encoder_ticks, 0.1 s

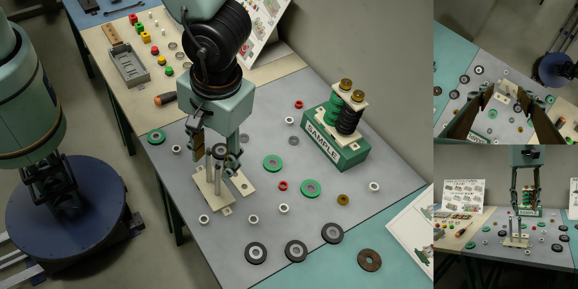R joints 57 35 114 -2 31 -79, 396 -579 238, -2 0 -100, -40 92 1, 70. Torso joints 227. Camera 159 -1014 970, 29 52 -81, 87 -49 0
2698,2450,3346,2023,2405,1154,70,227

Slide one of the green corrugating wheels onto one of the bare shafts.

2658,2483,3329,2042,2381,1138,70,227
